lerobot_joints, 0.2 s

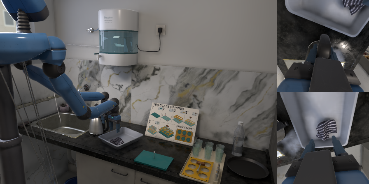R joints -11 27 68 0 -95 6, 588 -121 121, 1 0 -100, 8 -100 0, 60. L joints -15 42 42 1 -85 -66, 643 62 127, 0 -1 -100, -99 -15 0, 39. Torso joints 817. Base. Camera -464 -1306 810, 72 65 -23, 67 -74 2
{"right_j1.pos": -10.6, "right_j2.pos": 26.7, "right_j3.pos": 68.4, "right_j4.pos": -0.2, "right_j5.pos": -94.8, "right_j6.pos": 6.0, "right_grip.pos": 64, "left_j1.pos": -15.1, "left_j2.pos": 42.2, "left_j3.pos": 42.4, "left_j4.pos": 0.6, "left_j5.pos": -84.6, "left_j6.pos": -66.4, "left_grip.pos": 41, "t1.pos": 816.6, "forward.pos": 0.0, "left.pos": 0.0, "turn_left.pos": 0.0}

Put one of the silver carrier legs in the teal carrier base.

{"right_j1.pos": -10.6, "right_j2.pos": 26.7, "right_j3.pos": 68.2, "right_j4.pos": -0.2, "right_j5.pos": -94.7, "right_j6.pos": 5.9, "right_grip.pos": 64, "left_j1.pos": -15.1, "left_j2.pos": 42.5, "left_j3.pos": 41.9, "left_j4.pos": 0.5, "left_j5.pos": -84.4, "left_j6.pos": -66.6, "left_grip.pos": 64, "t1.pos": 816.6, "forward.pos": 0.1, "left.pos": 0.1, "turn_left.pos": 0.0}
